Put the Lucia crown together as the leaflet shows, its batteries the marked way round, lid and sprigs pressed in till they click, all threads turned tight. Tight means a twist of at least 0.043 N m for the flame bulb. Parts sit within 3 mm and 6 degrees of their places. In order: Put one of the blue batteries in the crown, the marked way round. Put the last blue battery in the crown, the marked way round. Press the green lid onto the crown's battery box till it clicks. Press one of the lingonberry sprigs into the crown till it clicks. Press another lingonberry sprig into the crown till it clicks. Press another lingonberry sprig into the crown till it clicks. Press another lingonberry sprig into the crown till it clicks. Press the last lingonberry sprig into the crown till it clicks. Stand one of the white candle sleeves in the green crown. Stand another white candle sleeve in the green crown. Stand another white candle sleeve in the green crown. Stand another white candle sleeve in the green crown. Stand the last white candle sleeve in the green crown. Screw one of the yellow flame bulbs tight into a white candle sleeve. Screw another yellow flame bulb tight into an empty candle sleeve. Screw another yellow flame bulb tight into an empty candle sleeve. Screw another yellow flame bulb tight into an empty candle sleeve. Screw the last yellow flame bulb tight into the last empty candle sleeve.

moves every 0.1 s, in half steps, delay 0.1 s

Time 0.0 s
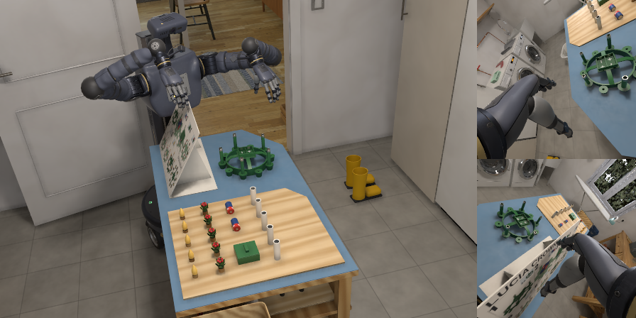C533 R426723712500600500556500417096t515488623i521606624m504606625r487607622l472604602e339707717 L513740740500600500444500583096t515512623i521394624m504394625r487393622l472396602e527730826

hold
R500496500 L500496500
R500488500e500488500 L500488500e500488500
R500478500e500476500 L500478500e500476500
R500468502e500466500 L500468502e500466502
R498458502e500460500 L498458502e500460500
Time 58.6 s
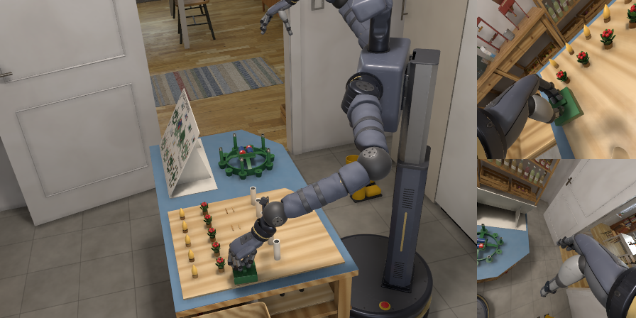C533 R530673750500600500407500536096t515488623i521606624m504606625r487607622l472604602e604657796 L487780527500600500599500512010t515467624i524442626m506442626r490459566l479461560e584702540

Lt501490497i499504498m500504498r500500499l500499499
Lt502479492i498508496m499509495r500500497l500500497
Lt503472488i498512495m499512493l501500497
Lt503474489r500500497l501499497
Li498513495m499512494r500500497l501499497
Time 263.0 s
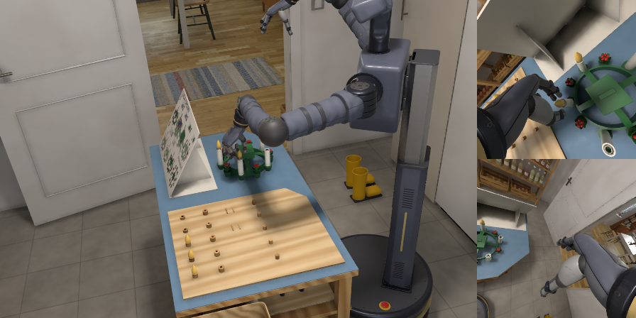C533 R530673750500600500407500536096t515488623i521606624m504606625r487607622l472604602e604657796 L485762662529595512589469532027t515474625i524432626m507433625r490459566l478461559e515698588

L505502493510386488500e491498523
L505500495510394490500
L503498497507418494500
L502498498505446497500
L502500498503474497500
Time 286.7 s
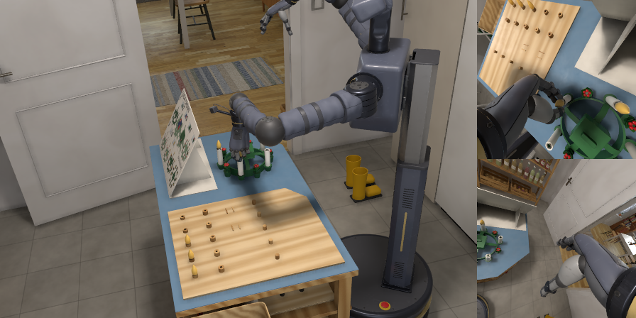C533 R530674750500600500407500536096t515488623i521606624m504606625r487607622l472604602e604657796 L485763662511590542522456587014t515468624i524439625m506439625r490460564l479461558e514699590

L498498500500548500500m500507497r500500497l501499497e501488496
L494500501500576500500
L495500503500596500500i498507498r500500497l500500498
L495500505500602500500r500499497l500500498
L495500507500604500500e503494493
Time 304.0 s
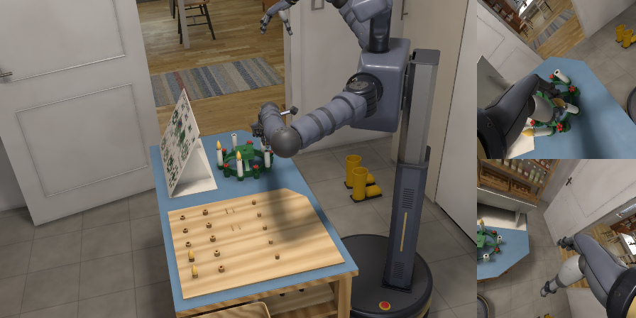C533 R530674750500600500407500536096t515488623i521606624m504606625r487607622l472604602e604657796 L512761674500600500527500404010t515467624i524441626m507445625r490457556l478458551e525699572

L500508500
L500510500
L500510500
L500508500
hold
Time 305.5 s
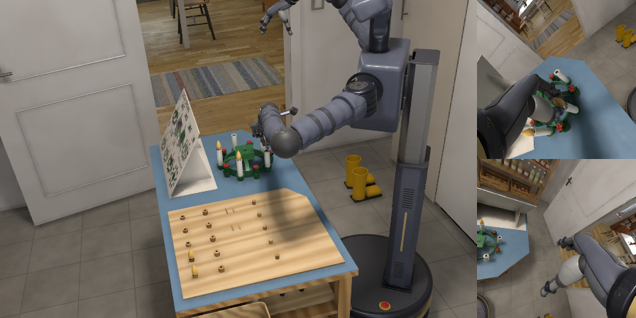C533 R530673750500600500407500536096t515488623i521606624m504606625r487607622l472604602e604657796 L512760674500600500527500404009t515467625i525441626m506445625r490457556l478458551e525699572

hold
hold
L500502498
L502506498
L502508498
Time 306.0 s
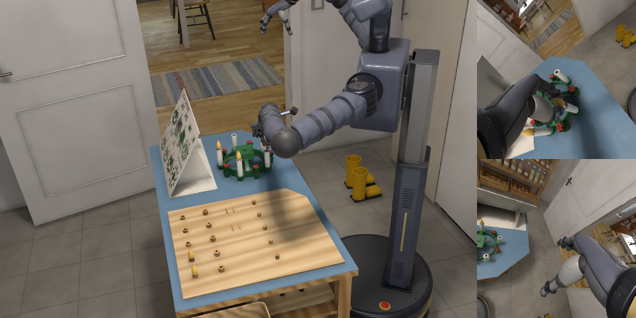C533 R530673750500600500407500536096t515488623i521606624m504606625r487607622l472604602e604657796 L512761674500600500527500404009t515467625i525441626m506445625r490457556l478458551e525700571

L500510498
L500510500
L500510500
hold
Lt502489497
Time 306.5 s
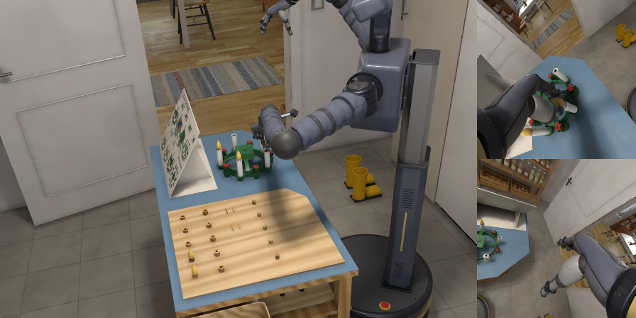C533 R530673750500600500407500536096t515488623i521606624m504606625r487607622l472604602e604657796 L512762674500600501527501404009t515467625i525441626m506445625r490457556l478458551e525700571

Lt502488496i497510497m500501499
Lt503487496m500502499
L500504500i497510496
L500498500i498511496
L500492500
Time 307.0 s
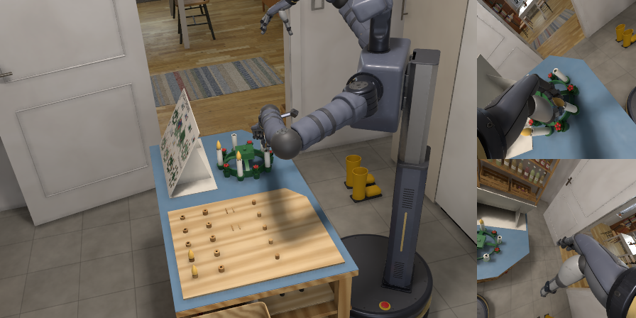C533 R530673750500600500407500536096t515488623i521606624m504606625r487607622l472604602e604657796 L512762674500600500527500404009t514466624i524440626m506445625r490457556l478458551e525700571

L500488500t503490497i498510496m500501499
L500488500t503492498i498509497m500500499
L500492500
hold
hold
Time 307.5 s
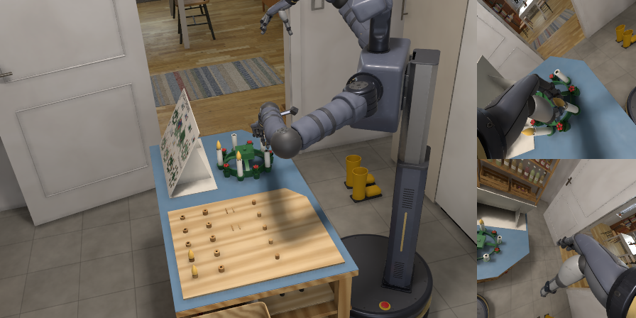C533 R530673750500600500407500536096t515488623i521606624m504606625r487607622l472604602e604657796 L512760674500600500527500404010t515467624i524440626m506445624r490457556l478458551e525700571

hold
L500502502
L503506503
L502510502
L500510500
L500510500
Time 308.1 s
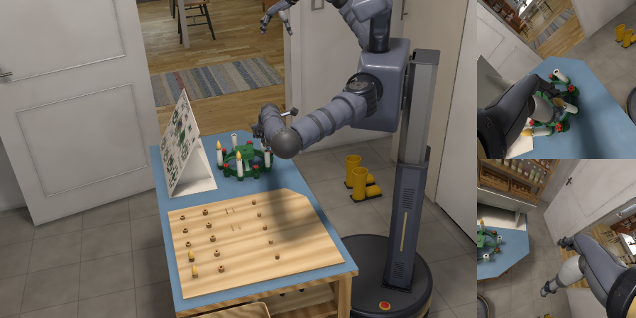C533 R530673750500600500407500536096t515488623i521606624m504606625r487607622l472604602e604657796 L512762674500600500527500404010t515467624i524440626m506445624r490457556l478458551e525700572

L500508502
hold
L500504500t502489497i498510497m500500501
Lt503488496m500501500
Lt503487496i497511496m500502500
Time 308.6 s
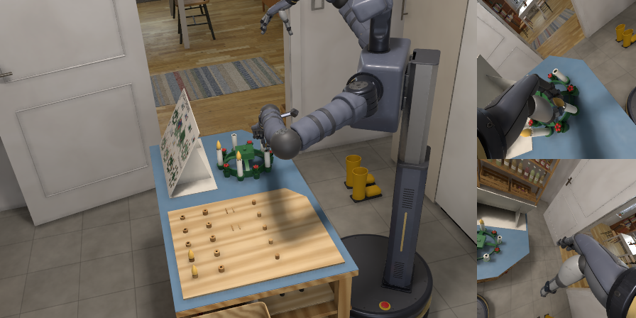C533 R530673750500600500407500536096t515488623i521606624m504606625r487607622l472604602e604657796 L512763674500600500527500404009t514467624i525441626m506444625r490457556l478458551e525701572

L500504500500504498500
L500504500498524498500
L500504500498546500500i498511496
L500504500500562500500
L500504500500570500500
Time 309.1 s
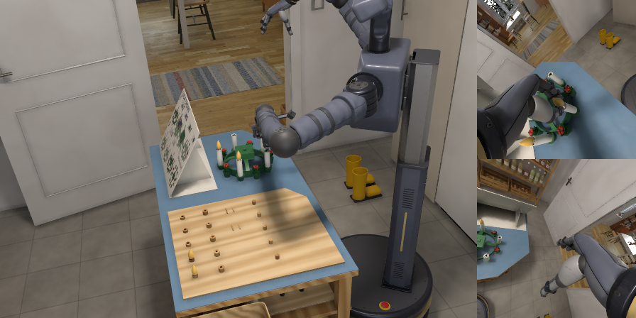C533 R530673750500600500407500536096t515488623i521606624m504606625r487607622l472604602e604657796 L513763674500600500498500400009t514466624i524441626m506445625r490457556l478458551e523700574

L498506500500578500500
L500506500500590498500e470510550
L500504500500598498500
L500502502500602498500
L500502502500600498500e465510583
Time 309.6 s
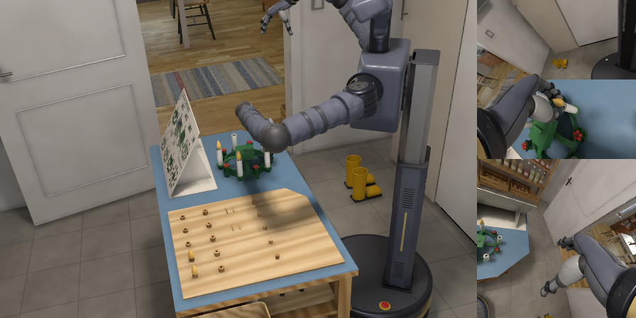C533 R530674750500600500407500536096t515488623i521606624m504606625r487607622l472604602e604657796 L512763674500600500424499435008t514466624i524441626m506445625r490457556l478458551e516703588

L500502502500590500500
L502502502500574500500
L502502500500554498500
L500502498500534498500t502493498i499507498
L500502498500516500500t500499500i500501500m500501500
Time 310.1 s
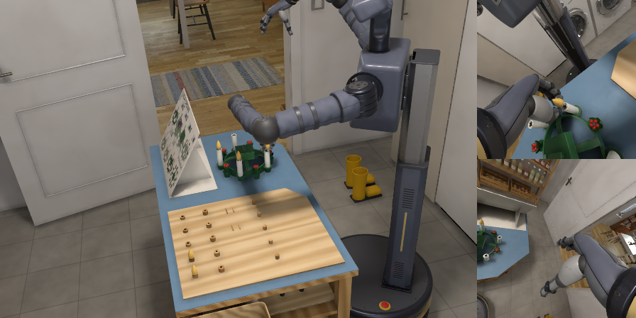C533 R530673750500600500407500536096t515488623i521606624m504606625r487607622l472604602e604657796 L513763675501600500401501487008t514466624i524441626m506445625r490457556l478458551e511704601

Lt500501500i500499500m500499500e497492507
L500500500t500503500i499497500m500497500
Lt500504500i499496500m500495500
Lt501506500i500493499m500490500r500501501l500501501
Lm500490500r500501502
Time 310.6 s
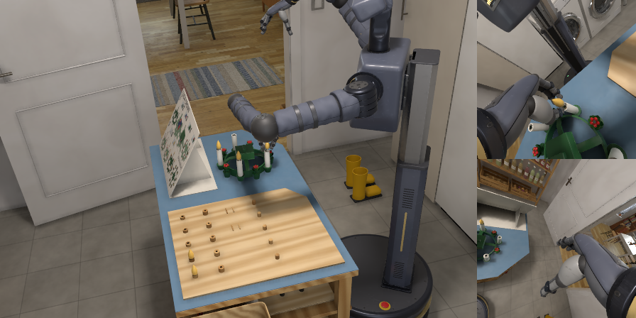C533 R530674750500600500407500536096t515488623i521606624m504606625r487607622l472604602e604657796 L513763675500600500400500491018t514471624i524436626m506440625r490457556l478458551e510703603

Lr500502506l500501504
Li500499500r500501504l501503505
Lr500501507l501502506
L500500500498490502500r500501505l500500503
L502500500497464505500r500501504l500499503
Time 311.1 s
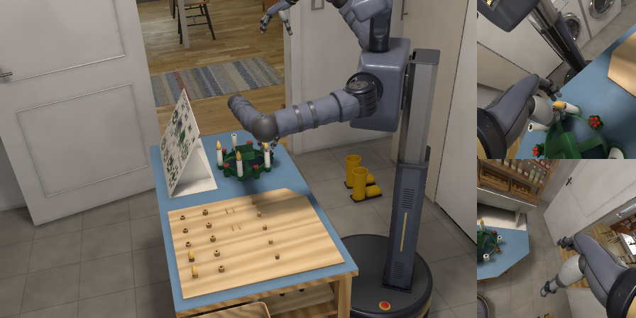C533 R530674750500600500407500536096t515488623i521606624m504606625r487607622l472604602e604657796 L513763675500600500401500488026t515474624i524432625m506433625r490459564l478461557e511703602

L502500500498434509500l500500502
L502498500496408511500r500500501e522488430
L502498500492396512500
L500498502492396510500
L501498504491400508500e519474455
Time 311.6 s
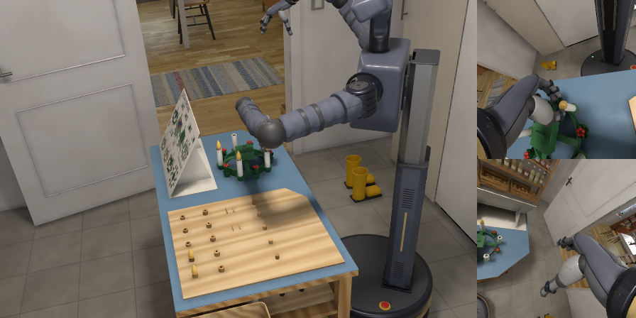C533 R530673750500600500407500536096t515488623i521606624m504606625r487607622l472604602e604657796 L513763674494599490441488420027t515474624i524432625m506433625r490460566l478461559e516700586

L501498504489406506500
L499498504489408504500
L498498502488408501500
L498498502489408498500e499518504
L496498501489404496500
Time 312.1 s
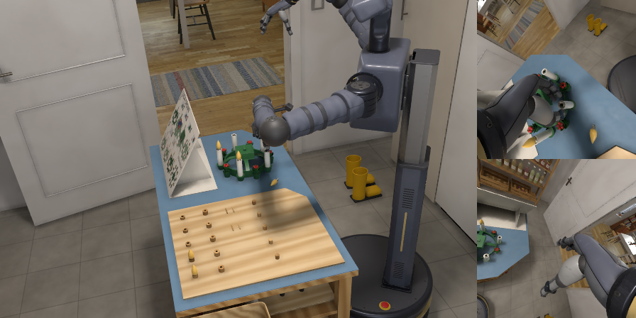C533 R530674750500600500407500536096t515488623i521606624m504606625r487607622l472604602e604657796 L513763675506597478523477405027t515474624i524432625m506433625r490460566l478461559e517697583

L496500501489396494500
L494500501488390492500
L496500499489388488500
L495500495491386486500
L497500495495386485500e488504531
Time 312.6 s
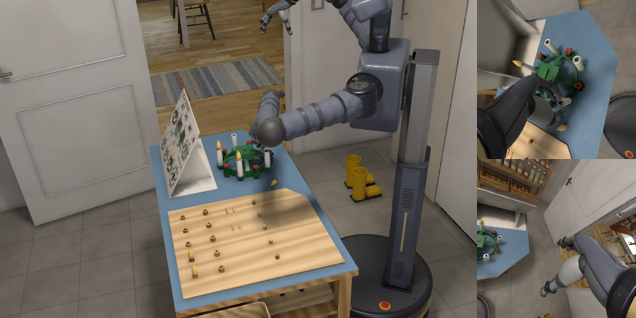C533 R530674750500600500407500536096t515488623i521606624m504606625r487607622l472604602e604657796 L513762675532594487586466461027t515474624i524432625m506433625r490460566l478461559e514700590

L499500494497394486500
L499498494498418490500
L501500496500446492500
L500500498501474496500
hold
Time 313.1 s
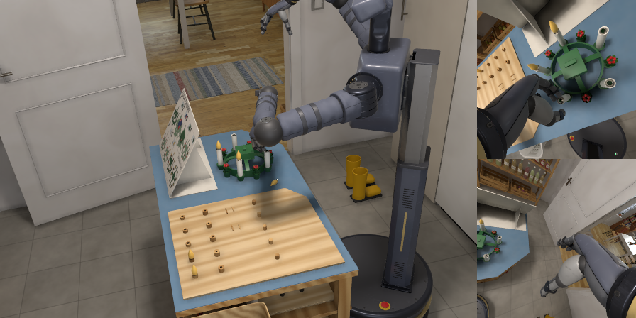C533 R530674750500600500407500536096t515488623i521606624m504606625r487607622l472604602e604657796 L512762675541590515585456530027t515474624i524432625m506433625r490460566l478461559e513702594

L500500500
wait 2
L502490500
L502478500
L500462500
L500448500
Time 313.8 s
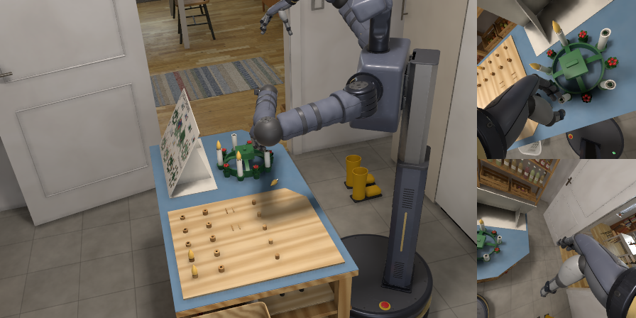C533 R530674750500600500407500536096t515488623i521606624m504606625r487607622l472604602e604657796 L513760675541590515585456530027t515474624i524432625m506433625r490460566l478461559e513701594

L500446500
L500456500
L500476500
L500492500
hold
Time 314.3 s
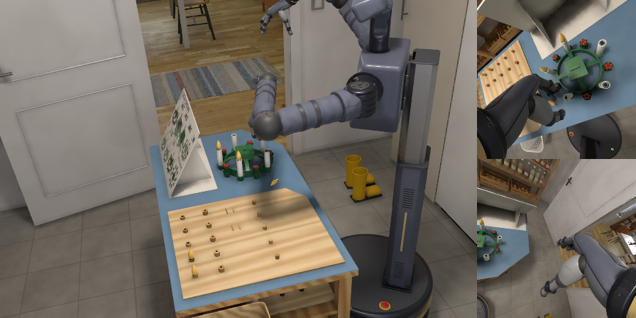C533 R530673750500600500407500536096t515488623i521606624m504606625r487607622l472604602e604657796 L513749675541590515585456530027t515474624i524432625m506433625r490460566l478461559e512697594

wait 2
Lt500504501i499494501m500503498
Lt500515502i497482502m499516486
Lt500528501i495471501m499521470
Lt501532498i496469497m500519459
Lt501525497i494479496m501508465
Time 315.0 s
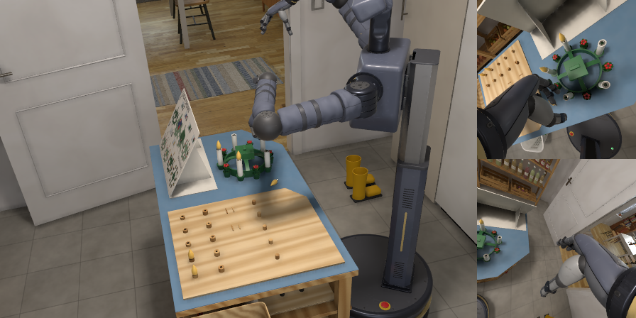C533 R530674750500600500407500536096t515488623i521606624m504606625r487607622l472604602e604657796 L512749675541590515585456530048t514494626i520409628m505452603r490460566l478461559e512696594

Lm501503483
Li497497499m501501494
Lm500500497
L500498500t499491501i499504501
L496484499498508502500t499483502i499512502
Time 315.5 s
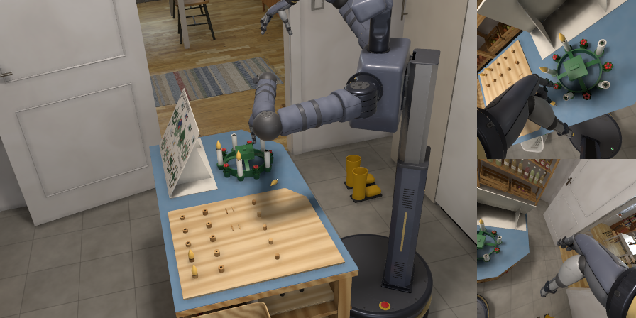C533 R530674750500600500407500536096t515488623i521606624m504606625r487607622l472604602e604657796 L512749675541590515585456530072t515512623i516394624m506457576r490460566l478461559e512697594

L487470497499516504500t500484501e501476494
L474464491499526504500t500498500i500509501
L460464484499534504500t500497500i500506500m500500499r500500499
L448468478497542507500i500502500r499500500
L444472475500550510500t500496500i500503500r500500501
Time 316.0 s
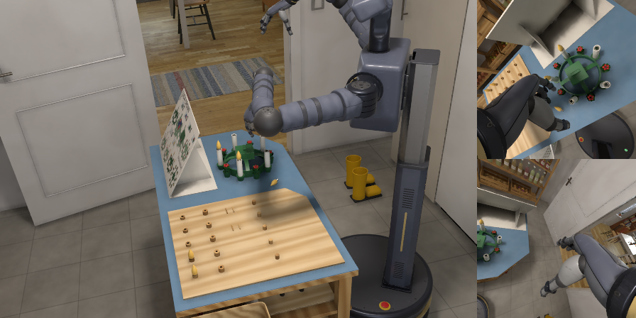C533 R530673750500600500407500536096t515488623i521606624m504606625r487607622l472604602e604657796 L505741672540592505591460511050t515498625i515409626m506457574r490460566l478461559e514691591

L445476473500556510500r500500501
L447480471500556510500t500494500i500507500m500500499r500500498l501500499
L450486470502556510500t500499500i500499500m500500501r500500499l501500500
L456492467504558509500t500494500i500504500m500500499r500500499
L466498458506558509500t500503500i500498500m500500501r500500501l500500501
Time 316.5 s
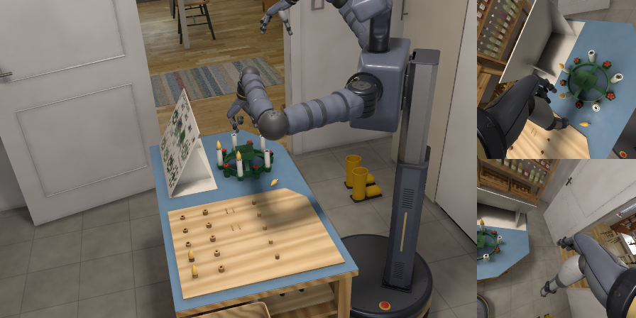C533 R530674750500600500407500536096t515488623i521606624m504606625r487607622l472604602e604657796 L490735664529595487587468463043t515492625i515412626m506457574r490460565l479461559e518691581

L480506453506558509500e535506445
L505516458506558509500t500504500e537508445
L530524467508558507500e538510449
L544528476508556507500
L548530484510556506500
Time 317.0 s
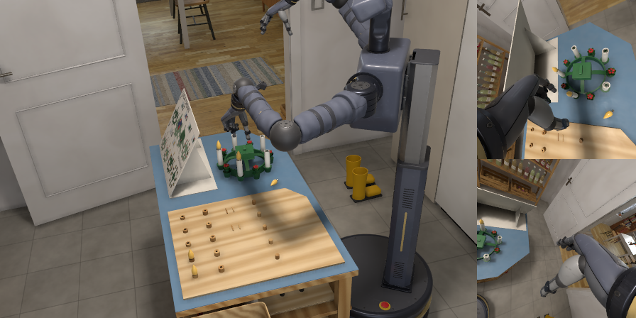C533 R530674750500600500407500536096t515488623i521606624m504606625r487607622l472604602e604657796 L490739653513597482557478421046t515495625i515412626m506457574r490460566l479461560e528694567

L549532489509558504500
L549532491509558502500
L548534494510556500500
L548536494510556500500
L548540494510558500500
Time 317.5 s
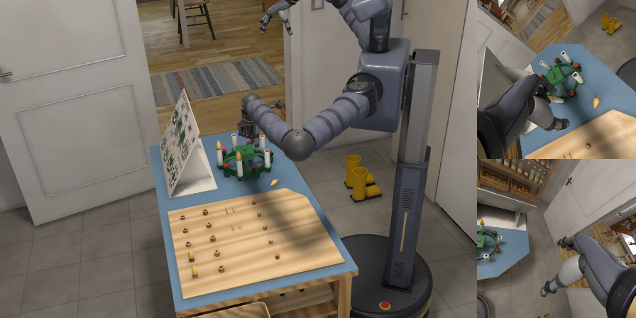C533 R530673750500600500407500536096t515488623i521606624m504606625r487607622l472604602e604657796 L503748651501599487509487401046t515495625i515412626m506457574r490460566l479461560e535698560

L548546496510558498500
L544554497510558498500
L541560499509556496500
L533560499507548496500
L524558499505540497500e485518517
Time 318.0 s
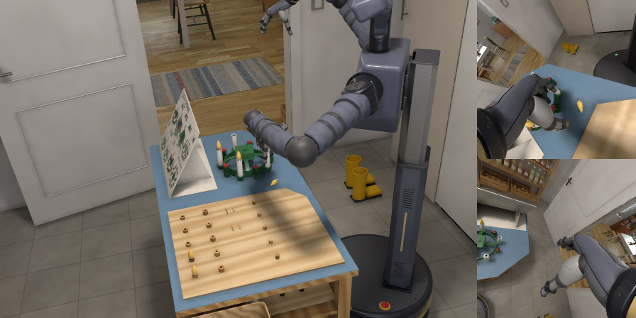C533 R530673750500600500407500536096t515488623i521606624m504606625r487607622l472604602e604657796 L515762650498600496457496410046t515495625i515412626m506457574r490460566l479461560e535703561

L514550499503532497500e483512518
L506542501503522497500e487514515
L502532500502510500500
L502524500500504500500
L500514500
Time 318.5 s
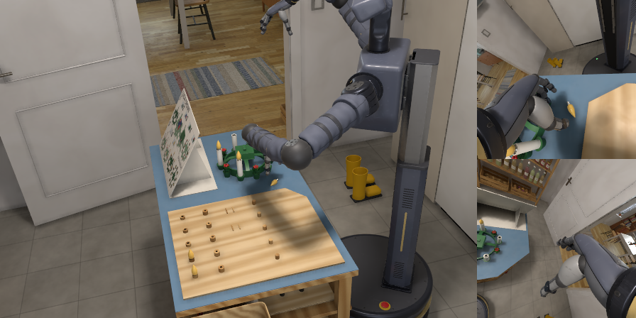C533 R530674750500600500407500536096t515488623i521606624m504606625r487607622l472604602e604657796 L518774650500600500439500421046t515495625i515412626m506457574r490460566l479461560e532707564

L500510500
hold
hold
hold
L500514500
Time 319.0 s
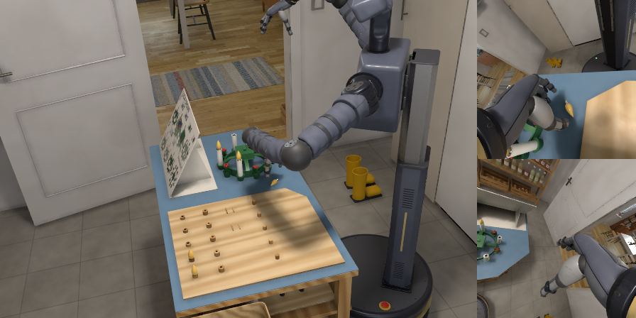C533 R530673750500600500407500536096t515488623i521606624m504606625r487607622l472604602e604657796 L518776650500600500438499421046t515495625i515412626m506457574r490460566l479461560e532707565

L498528500502498500500
L498540500
L498544500
L498544502
L500538500
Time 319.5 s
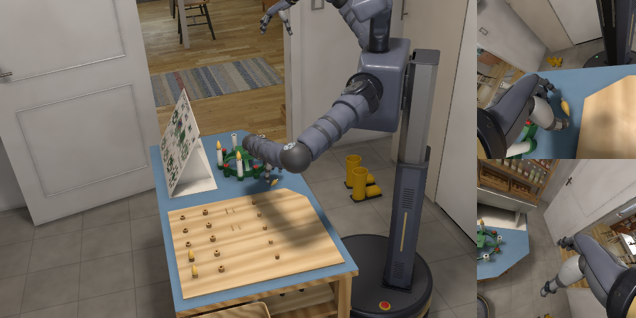C533 R530673750500600500407500536096t515488623i521606624m504606625r487607622l472604602e604657796 L517784650500600500439500421046t515495625i515412626m506457574r490460566l479461560e532710566

L500526500
L502512500
hold
L500500500
Lt500497500i500502500
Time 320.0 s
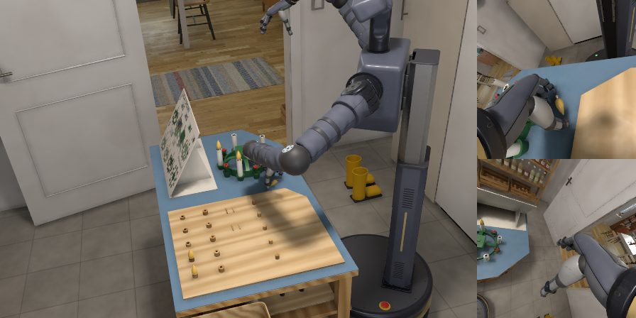C533 R530674750500600500407500536096t515488623i521606624m504606625r487607622l472604602e604657796 L517790650500600500439500421042t515492625i515414626m506457574r490460566l479461560e531713567

hold
Lt500497500i500503500
Lt500497500i500503500
Lt500497500
Lt500497500i500503500
Lt500497500i500503500
Lt500497500i500503500
Lt500497500i500504500
Lt500497500i500504500
Lt500497500i500505500
Lt500496500i500506500
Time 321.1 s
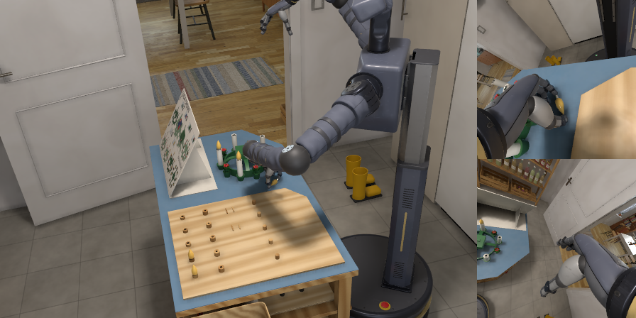C533 R530673750500600500407500536096t515488623i521606624m504606625r487607622l472604602e604657796 L517790650500600500439500421031t515486625i515422626m506457574r490460566l479461560e531713567

Lt500496500i500506500
Lt500498499i500504499
Lt501492499i501508499m500500498r500500498l500500498
Lt501486498i501513497m500500497r500500497l501500497
Lt501485498i501514497m500500497
Lt501484498i502515497m500500497r500500497l501499497
Lm500500497r500500497
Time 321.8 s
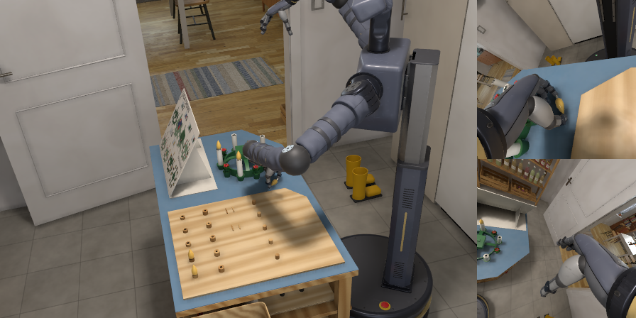C533 R530674750500600500407500536096t515488623i521606624m504606625r487607622l472604602e604657796 L517790650500600500439500421029t515485624i514425625m506457571r490460563l479461557e531713567

Lm500500497l500500498
Lm500500497r500500497l500500498
L500498500
L500484500m500500497r500499497l500499498
L500468500500498500500
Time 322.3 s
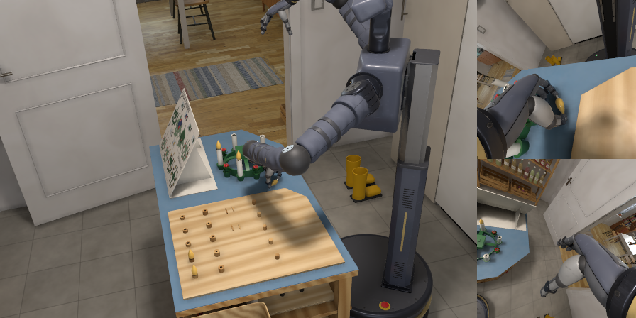C533 R530674750500600500407500536096t515488623i521606624m504606625r487607622l472604602e604657796 L517790650500600500439500421029t515484624i516425625m506456567r490460560l479460554e531713567

L502460500500490500500m500500497r500499498l500499498
L502462500500480500500
L500470500500468500500
L500480500500456500500m500499499r499499499l500499499
L500484500500448500500
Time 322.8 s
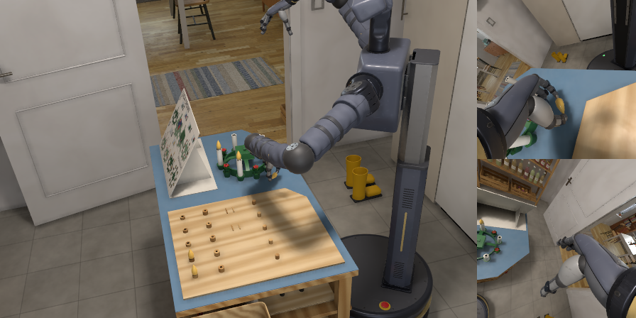C533 R530674750500600500407500536096t515488623i521606624m504606625r487607622l472604602e604657796 L517781650500600500451500413029t515484624i516425625m506456564r490459557l478459551e534709563

L502486500500446500500
L503492497500446500500r500498499
L503498497500446500500
L504504499500446500500
L502510502502446500500
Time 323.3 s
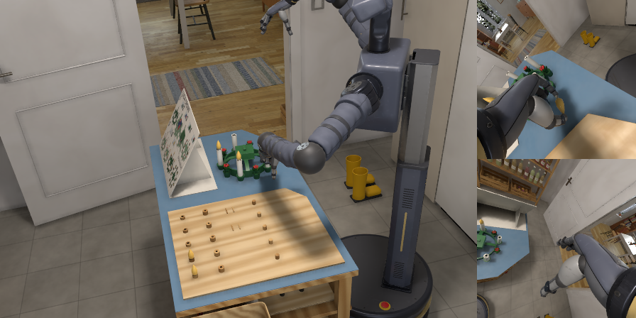C533 R530673750500600500407500536096t515488623i521606624m504606625r487607622l472604602e604657796 L518778650500600500504500400029t515484624i516425625m506456563r490457556l478458551e543704555

L502512500502452500500e509498494
L502512500500460500500e502500500
L500510500500470500500
L500510500500480500500
L498512500500490500500
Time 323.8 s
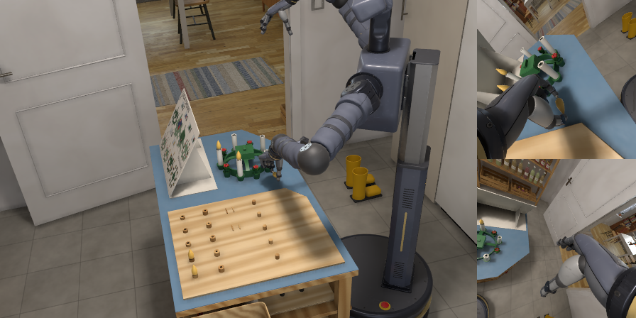C533 R530673750500600500407500536096t515488623i521606624m504606625r487607622l472604602e604657796 L518781650500600500540500408029t515484624i516425625m506456563r490457556l478458551e544705554

L500516500500496500500
L500516500
L500512500
L500506500
hold
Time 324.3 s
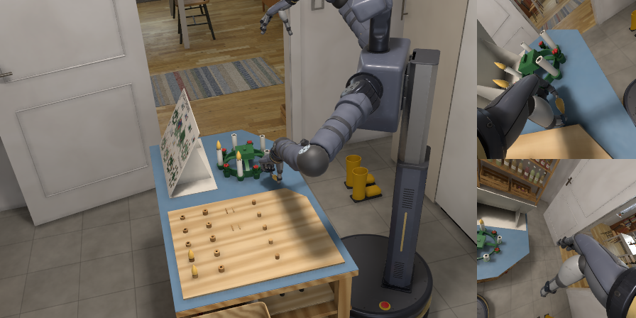C533 R530674750500600500407500536096t515488623i521606624m504606625r487607622l472604602e604657796 L518785650500600500543500410029t515484624i516425625m506456563r490457556l478458551e543707555

hold
L500516500
L500530500
L500526500
L500512500t502484497
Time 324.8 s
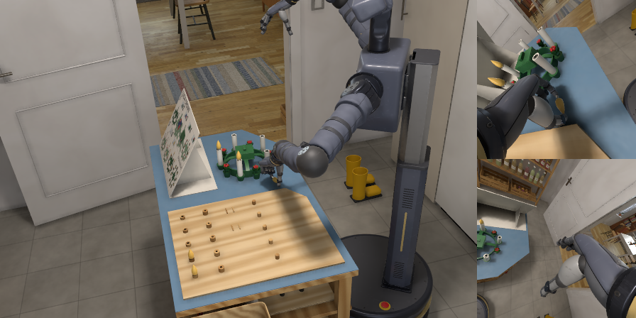C533 R530674750500600500407500536096t515488623i521606624m504606625r487607622l472604602e604657796 L518789650500600500543500410029t515484624i516425625m506456563r490457556l478458551e543709556

hold
hold
L500500500
hold
Lt500488498i500511498
Lt500496500i500504500
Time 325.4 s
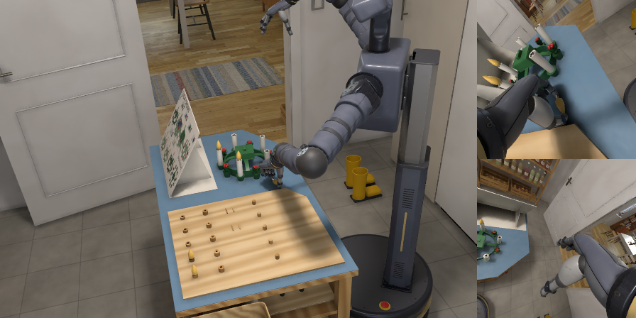C533 R530674750500600500407500536096t515488623i521606624m504606625r487607622l472604602e604657796 L518790650500600500543500410029t516484624i515425625m506456563r490457556l478458551e543709556

Lt500501500i500499500
Lt500502500i501498500
Lt500503500i501497500
Lt500504500i500496500
Lt500506500i500493500m500501505r500502504l500502504
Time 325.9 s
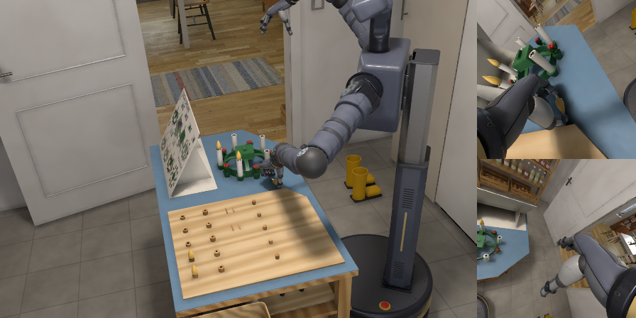C533 R530673750500600500407500536096t515488623i521606624m504606625r487607622l472604602e604657796 L518790650500600500543500410033t516486624i515422625m506456563r490457556l478458551e543709556

Lm500500506l500501503
Lm500500506r500502507l501502506
Lt499501500m500500506r500500504l501500503
Lt499500500m500501505r500500504l500500503
Lr500500502l500500502
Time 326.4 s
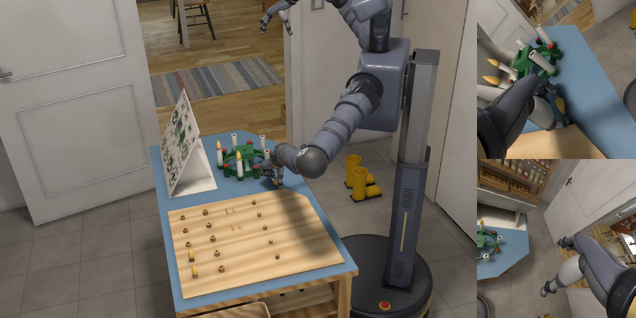C533 R530674750500600500407500536096t515488623i521606624m504606625r487607622l472604602e604657796 L518790650500600500543500410041t516492624i515415625m506456571r490459563l478460556e543709556

Lm500500502r500500502
Lr500500502
Ll501500501
L500496500r500501501
L500482500r500501501
L500464500t500496500i500504500l500501501
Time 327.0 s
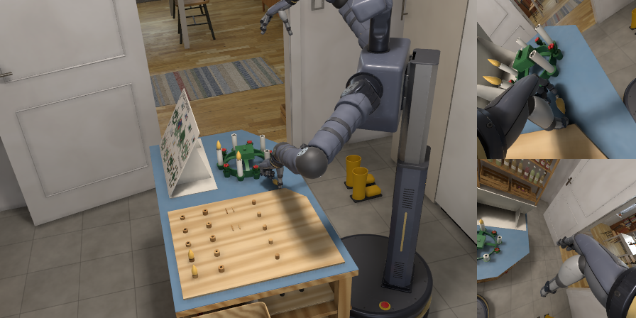C533 R530674750500600500407500536096t515488623i521606624m504606625r487607622l472604602e604657796 L518788650500600500543500410041t515492624i515415625m506457574r490460566l479460559e543708556

L502454500498506502500t500488500i500512500
L502452502497514507500
L502464502495528513500t500490500i500512500
L502478502494542520500t500492500i500505500
L504488499494550522500t500498500i499505500
